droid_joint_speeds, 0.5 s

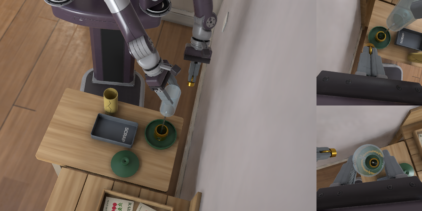R joints -43 46 0 83 39 25 120, 459 265 346, 19 54 -82, 95 -32 1, 58. L joints 44 -18 62 108 77 24 60, 352 347 303, 52 -5 -85, -10 -100 -1, 5. Torso joints 773. Base. Camera 1085 134 1338, -50 7 -86, -4 99 11

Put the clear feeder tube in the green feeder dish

[0.00, 0.19, 0.28, -0.13, 0.65, -0.23, -0.70, 0.51, 0.00, 0.00, 0.00, 0.00, 0.00, 0.00, 0.00, 1.00, 0.000, 0.000, 0.000, 0.000]
